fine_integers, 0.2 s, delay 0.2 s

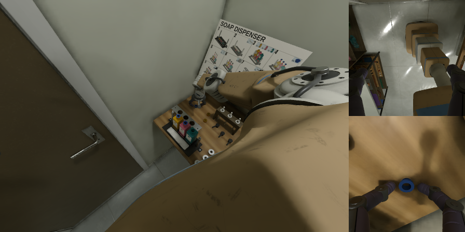R 423 -553 866, 15 -15 -98, 71 70 0, 35, tips 0 -27 146, 0 25 146. L 331 230 1367, -18 0 -98, 0 -100 0, 126, tips 0 75 146, 0 -74 147. Base. Head -40 55. Camera 70 -47 1583, 44 -37 -82, -64 -77 0
42260,-55298,86602,11385,27182,-1196,3522,0,-2689,14592,0,2493,14620,33120,23008,136672,-31283,-12,2860,12610,0,7455,14602,0,-7403,14656,0,0,0,-6974,9588

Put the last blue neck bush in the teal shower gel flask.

42184,-55305,86363,11385,27160,-1188,2424,0,-1984,14603,0,1929,14625,33151,22967,136677,-31286,-13,2853,12610,0,7455,14602,0,-7403,14656,4,-4,0,-6972,9586
